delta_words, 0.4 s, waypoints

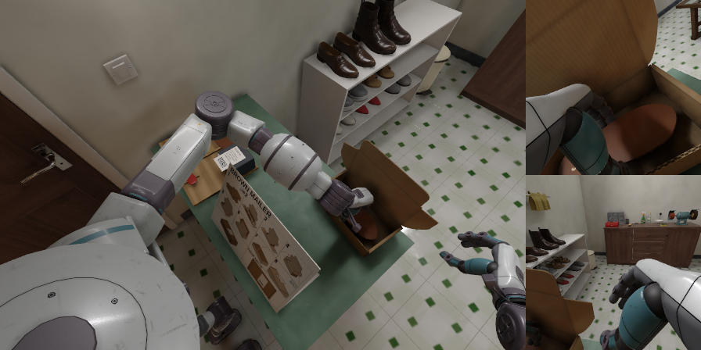R 468 707 167, -25 82 52, 84 -8 53, 50, tips 21 23 153, 30 93 154, 6 93 154. L 273 894 353, 0 100 -1, -84 0 -54, 72, tips 21 -13 153, 30 -106 155, 6 -104 155. Base. Camera 1735, -6 86 51, 100 7 0

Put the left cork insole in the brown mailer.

R up 1 tipaway 0 close 1t500500500i500499500m500500499 L right 1 down 10 tipaway 0 close 1t500501500i500499500m500499500 B500500500
